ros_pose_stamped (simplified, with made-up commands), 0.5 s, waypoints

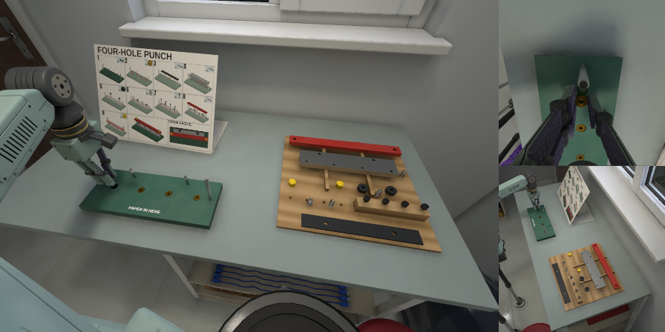R 402 535 69, -1 -1 -100, 95 30 -1, 15. Base. Camera 228 35 504, 62 30 -73, 43 -90 0
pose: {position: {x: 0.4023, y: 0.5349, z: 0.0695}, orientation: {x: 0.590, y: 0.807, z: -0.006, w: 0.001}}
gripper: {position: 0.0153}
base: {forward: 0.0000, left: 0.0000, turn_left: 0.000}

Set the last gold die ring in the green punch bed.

pose: {position: {x: 0.4024, y: 0.5372, z: 0.0513}, orientation: {x: 0.595, y: 0.804, z: 0.000, w: -0.001}}
gripper: {position: 0.0094}
base: {forward: -0.0002, left: 0.0001, turn_left: 0.000}
